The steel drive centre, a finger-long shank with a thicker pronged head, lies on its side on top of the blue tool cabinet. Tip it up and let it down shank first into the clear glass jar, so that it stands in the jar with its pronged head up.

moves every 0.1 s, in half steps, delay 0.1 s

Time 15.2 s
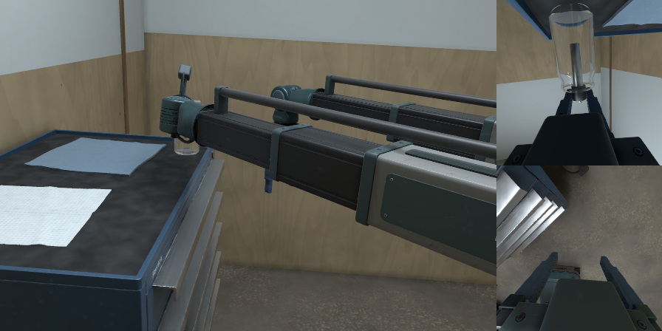C519 R527608513500600500574500567080e545544495 L466551507494508599400500494024e487544426

hold
hold
hold
L502496498500500500520
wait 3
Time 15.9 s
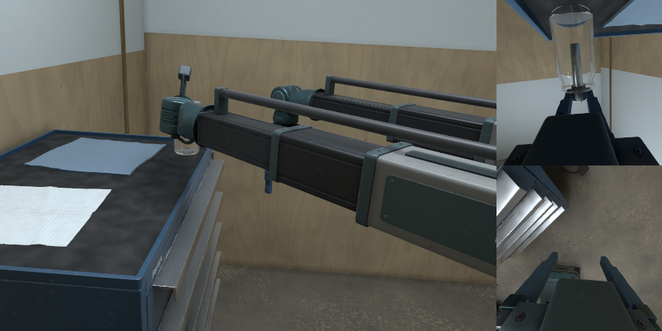C519 R527608513500600500574500567080e545545495 L466550507494508599400500494024e487545426

hold
L500496500
L502492498502500500500
L510476493510502501500
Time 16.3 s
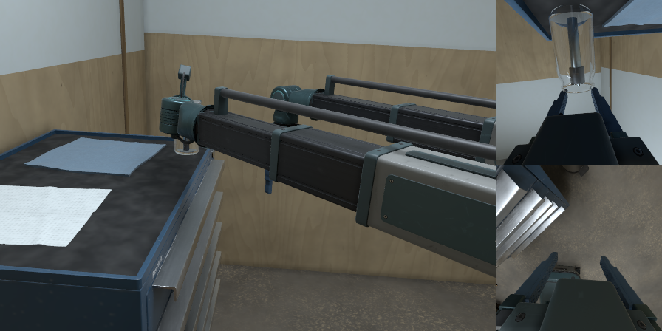C519 R527608513500600500574500567080e545545495 L465550507494508599400500494044e486545426

L521460481516502501500
L539454457518500501500
L560458436518500501500
L571468425512500501500
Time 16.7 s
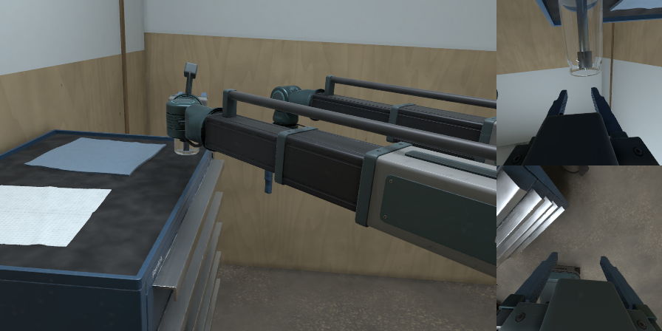C519 R527608513500600500574500567080e545545495 L473543499494496600400500494044e494545418

L569480427508500501500
L558488438
L543492455
L522496476
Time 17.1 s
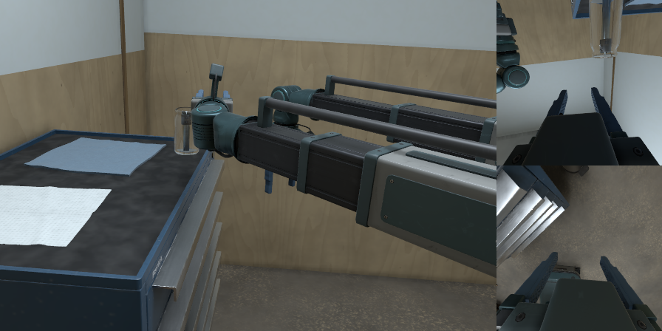C519 R527608513500600500574500567080e545545495 L485540487494492600400500494044e504545407

hold
hold
hold
hold
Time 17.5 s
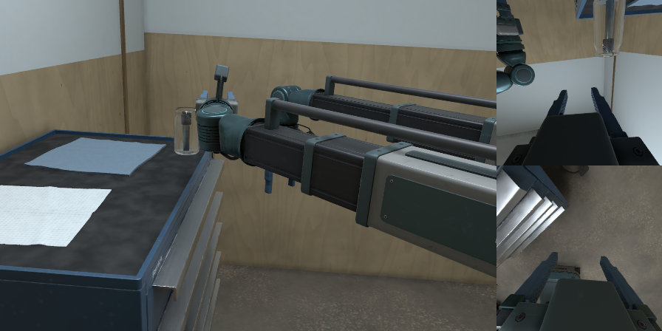C519 R527608513500600500574500567080e545545495 L486540485494492600400500494044e507545404

hold
L502494498
L502494496
hold
L502496498
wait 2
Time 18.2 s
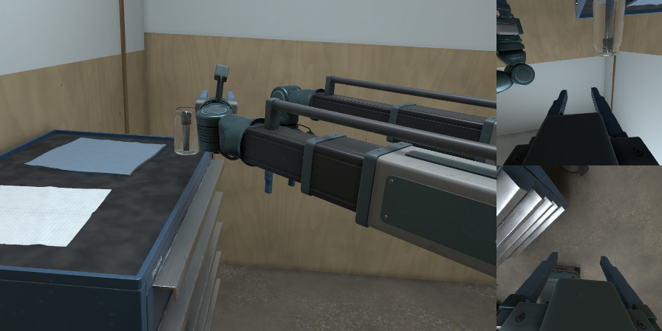C519 R527608513500600500574500567080e545545495 L486540485494492600400500494044e507545404

hold
hold
hold
hold
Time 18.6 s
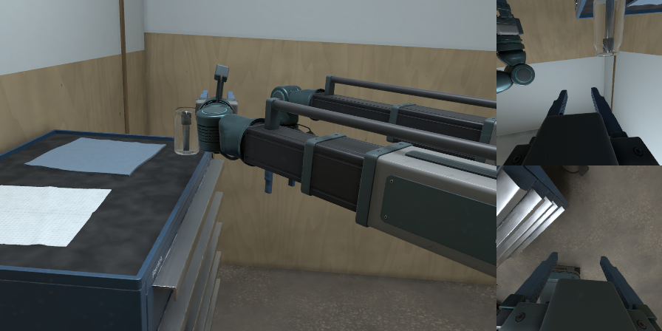C519 R527608513500600500574500567080e545545495 L486540485494492600400500494044e507545404

hold
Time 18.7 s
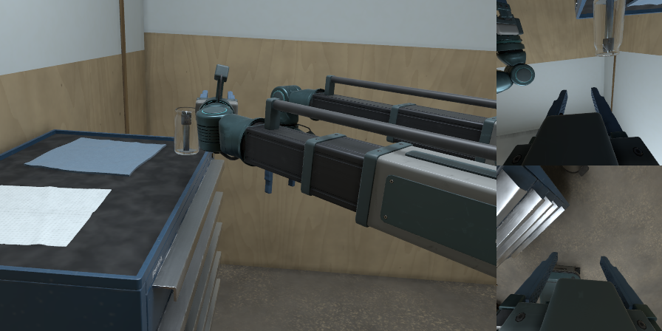C519 R527608513500600500574500567080e545545495 L486540485494492600400500494044e507545404

L502496498
done
